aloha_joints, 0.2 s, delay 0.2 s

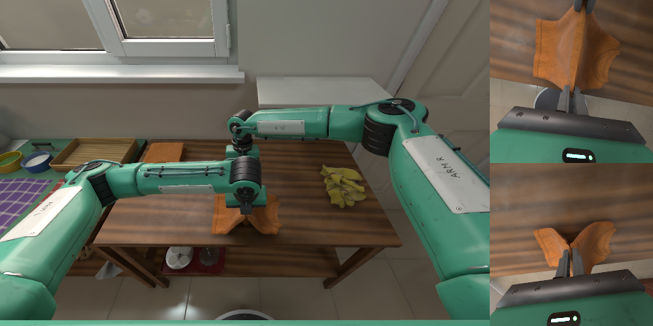R joints 91 11 -107 76 -76 78 61, 606 7 142, -17 -1 -99, 3 -100 0, 6. L joints 69 20 -84 116 61 -98 94, 461 -3 141, 16 0 -99, 3 -100 0, 9. Torso joints 647. Base. Head 0 45. Camera 138 0 680, 70 0 -71, 0 -100 0
[1.199, 0.342, -1.471, 2.019, 1.071, -1.705, 1.643, 0.08, 1.596, 0.186, -1.873, 1.334, -1.325, 1.367, 1.061, 0.06, 0.647, 0.000, 0.000, 0.000, 0.000, 0.785]

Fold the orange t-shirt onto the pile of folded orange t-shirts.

[1.289, 0.331, -1.412, 2.046, 1.192, -1.766, 1.669, 0.08, 1.674, 0.201, -1.837, 1.361, -1.270, 1.434, 1.070, 0.04, 0.648, 0.000, 0.000, 0.000, 0.000, 0.785]
